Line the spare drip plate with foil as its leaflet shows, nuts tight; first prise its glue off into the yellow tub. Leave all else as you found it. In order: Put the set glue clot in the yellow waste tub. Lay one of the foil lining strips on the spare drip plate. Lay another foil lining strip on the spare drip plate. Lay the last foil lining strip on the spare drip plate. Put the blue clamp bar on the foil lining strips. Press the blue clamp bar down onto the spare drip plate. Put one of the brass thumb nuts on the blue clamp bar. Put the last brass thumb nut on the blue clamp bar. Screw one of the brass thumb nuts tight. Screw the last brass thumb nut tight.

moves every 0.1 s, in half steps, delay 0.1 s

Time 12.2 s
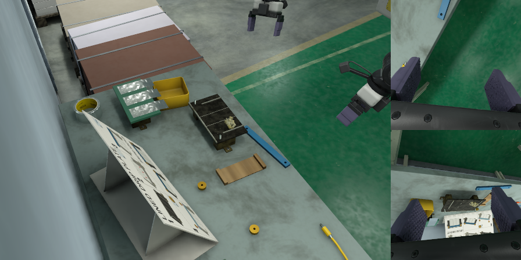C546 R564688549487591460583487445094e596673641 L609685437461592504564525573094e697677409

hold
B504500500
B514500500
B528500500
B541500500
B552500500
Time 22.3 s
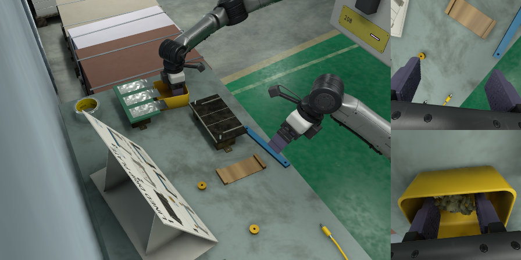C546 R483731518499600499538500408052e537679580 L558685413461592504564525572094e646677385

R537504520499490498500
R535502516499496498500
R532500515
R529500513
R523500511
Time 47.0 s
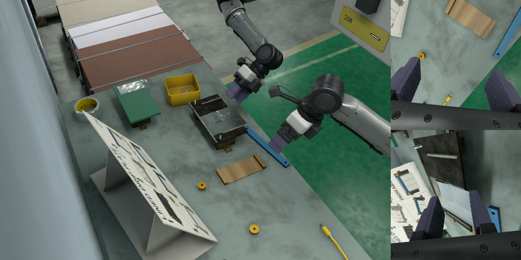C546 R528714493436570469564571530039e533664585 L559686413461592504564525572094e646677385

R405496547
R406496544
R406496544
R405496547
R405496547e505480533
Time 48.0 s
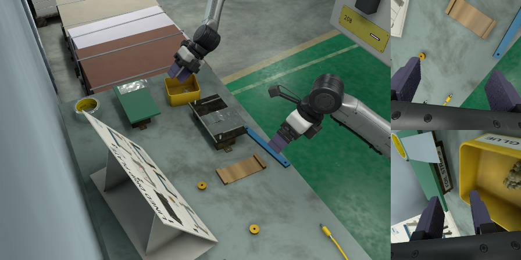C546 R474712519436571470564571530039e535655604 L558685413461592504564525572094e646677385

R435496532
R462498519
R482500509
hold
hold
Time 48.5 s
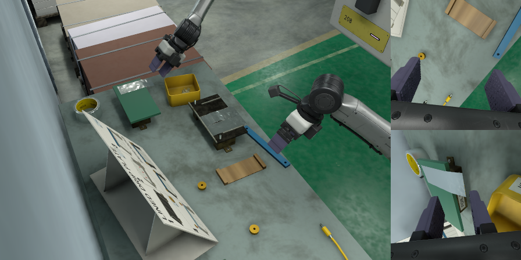C546 R464712524436571469564571530039e535654604 L559685413461592504564525572094e646677385

hold
hold
hold
R502502499
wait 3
R494508496
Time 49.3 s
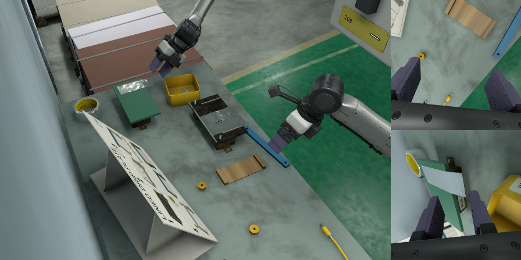C546 R464712524436571470564571530039e535654604 L558685413461592504564525572094e646677385

R484518495
R474530488
R468536485
R469534486
R474526488500500500475e495508467
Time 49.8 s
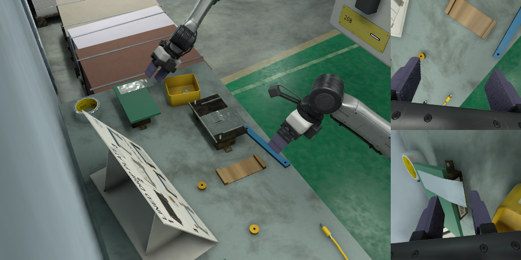C546 R458719521436571470564571530039e533658596 L558685413461592504564525572094e646677385

R486512494
R492496497
R499484503
R504476503
R504478503
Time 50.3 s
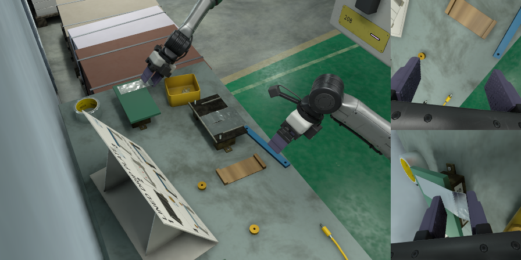C546 R455719521436571470564571530023e533657594 L558685413461592504564525572094e646677385

R504484500
hold
hold
hold
R500500500500500500486
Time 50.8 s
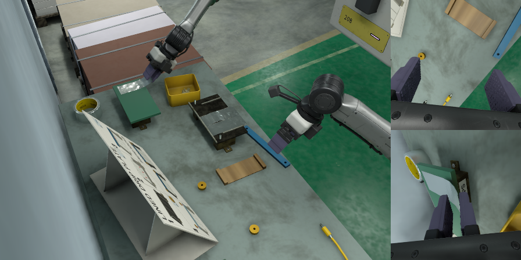C546 R456716521436571470564571530014e533656595 L558685413461592504564525572094e646677385

hold
hold
hold
hold
hold
hold
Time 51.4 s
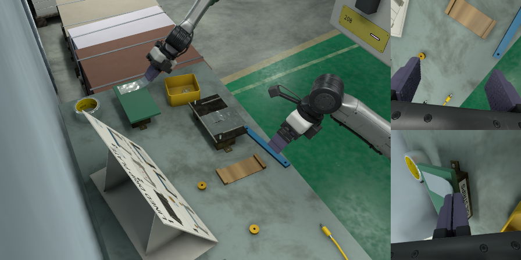C546 R456716521436571470564571530000e533656595 L558685413461592504564525572094e646677385

hold
R495496498
R491490495
R485480492
R479474490
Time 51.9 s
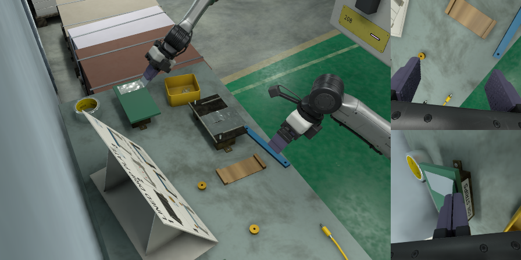C546 R453713520436571470564571530000e532655594 L559685413461592504564525572094e646677385

R474470488
R473468486
R473468486
R473470486
R473468486
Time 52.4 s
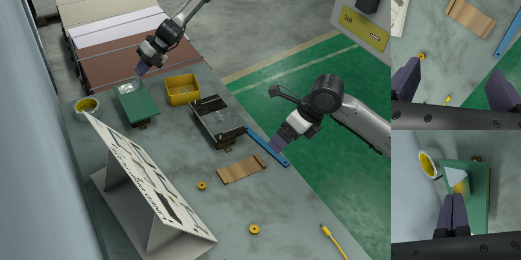C546 R447706516436571470564571530000e531651587 L558685413461592504564525572094e646677385

R473468486
R474466488
R474470488
R473466486500500500500
R473468486
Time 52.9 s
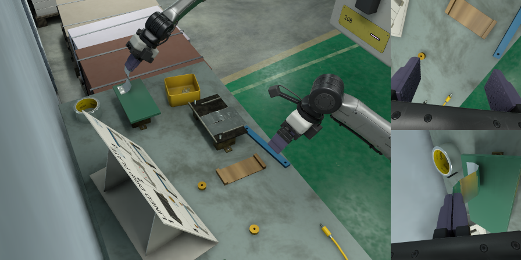C546 R440697513436571470564571530000e530649579 L559685413461592504564525572094e646677385

R477468489
R485466492
R505470491
R527476487
R553484481
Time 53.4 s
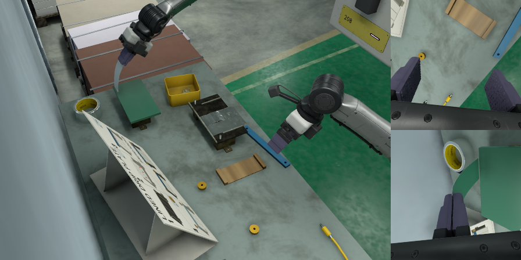C546 R440689509436571470564571530000e530645577 L558685413461592504564525572094e646677385

R573494473e502474539
R584498467e503474534
R588500466
R590502465
R590502465
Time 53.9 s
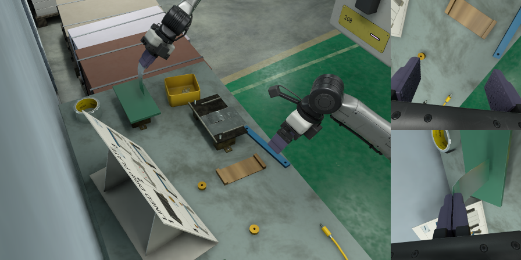C546 R461688501436571470564571530000e530640585 L558685413461592504564525572094e646677385

R587502464
R583502465
R582502466
R582502468
R581504469
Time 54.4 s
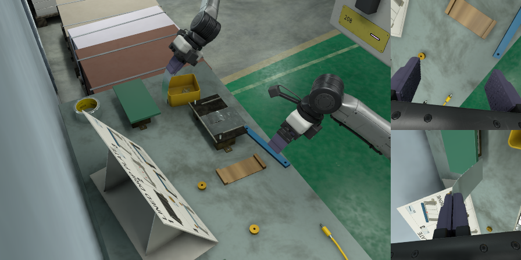C546 R484688492436571470564571530000e530640585 L558685413461592504564525572094e646677385

R578504468e498494479
R575502467
R571500472
R554502478
R533502486
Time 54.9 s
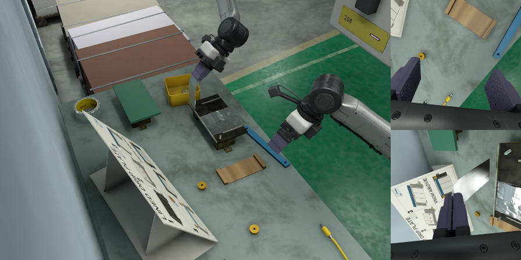C546 R504689484436571470564571530000e530639578 L559685413461592504564525572094e646677385

R516502492
R504500498
hold
hold
hold
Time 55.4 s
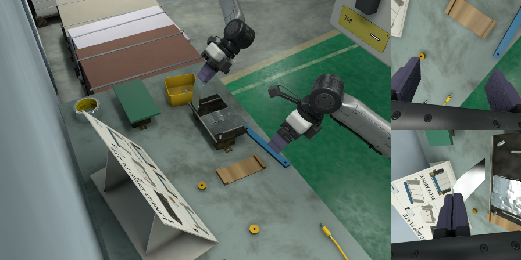C546 R505689483436571470564571530000e530639577 L558685413461592504564525572094e646677385

hold
hold
R498500501
hold
hold
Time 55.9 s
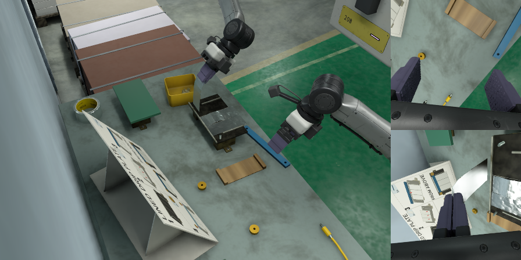C546 R505689484436571470564571530000e530639577 L558685413461592504564525572094e646677385

hold
R503510501
R504522500
R505532502
R508534503
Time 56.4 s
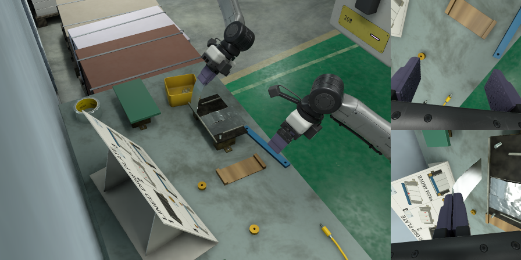C546 R506693484436571470564571530000e530642577 L558685413461592504564525572094e646677385

R521532510500498500500
R534528514
R544528521
R547530523
R547536523e502518508
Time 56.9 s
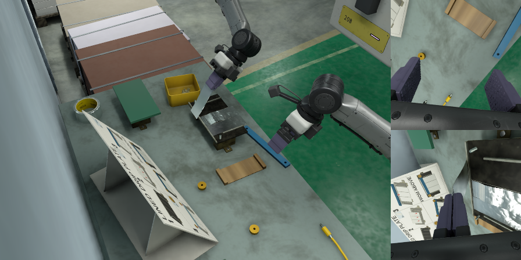C546 R516702489436571469564571531000e530647580 L558685413461592504564525572094e646677385

R541542520e502520504
R537544517
R535548516
R529548514
R524550513
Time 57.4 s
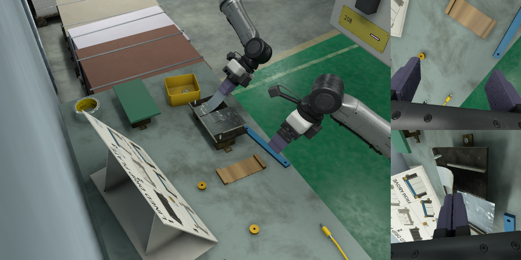C546 R526715493436571469564571531000e531655581 L559685413461592504564525572094e646677385

R518544509
R512534505
R506524504
R505516502500500500539
hold
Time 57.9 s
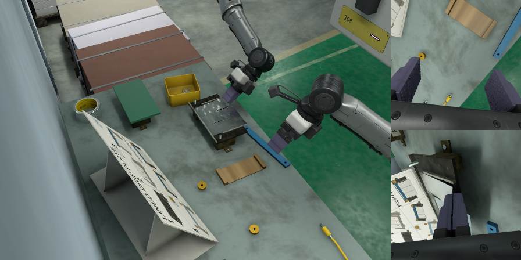C546 R528722494436570469563571531000e532661581 L558685413461592504564525572094e646677385

hold
hold
hold
hold
hold
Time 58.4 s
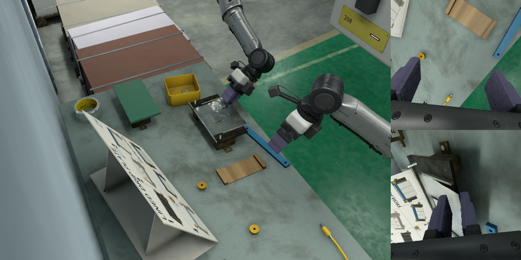C546 R528722494436571469564571531030e532661581 L558685413461592504564525572094e646677385

hold
R498500501
hold
hold
hold
R506496504 L498506510502502499500
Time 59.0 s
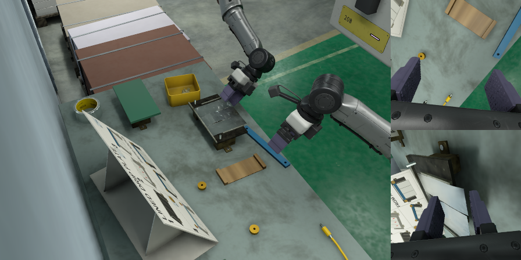C546 R528722494436571469564571531039e532661581 L559685413461592504564525572094e646677385

R513490509 L496512524504504498460
R518474522504498500500e496476515 L494524550508506498460
R514460538510492502497e496462529 L490534570512510496460
R492460551520478504500e498446550 L487540582513512496460
R468470562529466504500e503438570 L486540585513512496460
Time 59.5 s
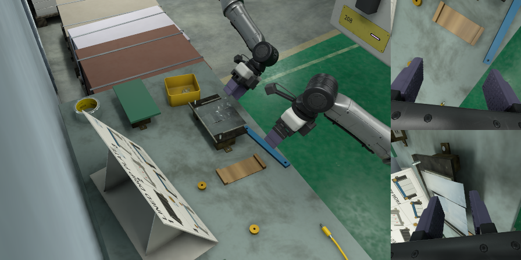C546 R530715502438572470560569541039e531653588 L556693427464592514570517569073e641683390

R450478570534456506500e510430580 L486542585513512496460
R439484575539452507500e515432580 L486542585513512496500
R433486578541448506500 L488542584514512497500
R434488579541446506500e529458582 L488540584514512497500
R436488578539444507500e534478582 L489538581514510497500
